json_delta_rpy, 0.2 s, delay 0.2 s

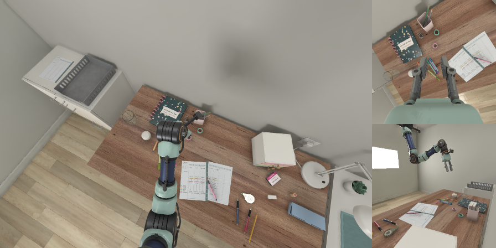R 450 121 1131, 40 -4 -92, -38 -92 -12, 32. Base. Camera 250 25 1783, 33 16 -93, 44 -90 0

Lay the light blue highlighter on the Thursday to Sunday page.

{"arm": {"position": {"x": -3.2, "y": 23.8, "z": 3.5}, "rotation": {"roll": -1.8, "pitch": -0.5, "yaw": 7.8}, "grip": 0.24}}
